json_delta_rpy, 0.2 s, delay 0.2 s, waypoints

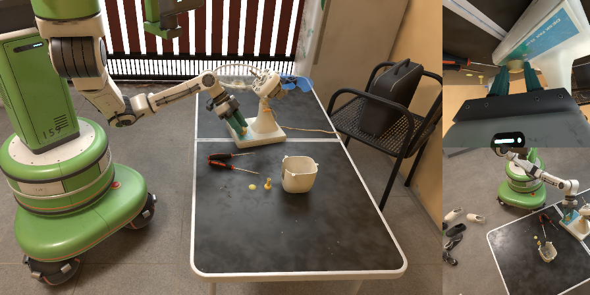R 451 517 563, 66 17 -73, -26 97 -1, 33. Camera 1112 -351 1294, -52 60 -61, 73 68 3

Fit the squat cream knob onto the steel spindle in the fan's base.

{"arm": {"position": {"x": -0.1, "y": 0.3, "z": -4.8}, "grip": 0.21}}
